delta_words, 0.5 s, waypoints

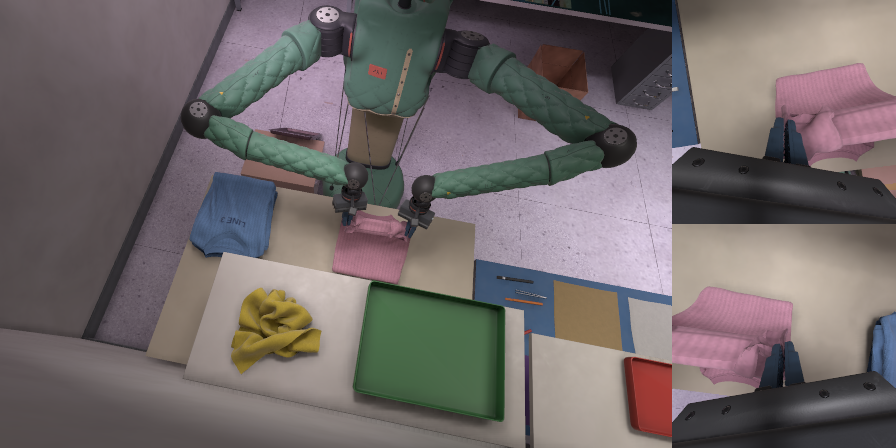R 81 1195 495, -7 93 -37, -97 -15 -19, 5. L 306 1194 454, -7 92 -37, -84 15 53, 4. Camera 1434, 3 93 38, 100 -4 0

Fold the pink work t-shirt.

R left 12 up 80 near 62 ccw 12 tipleft 5 close 3 L left 12 up 80 near 63 tipnear 2 cw 12 tipright 5 close 4
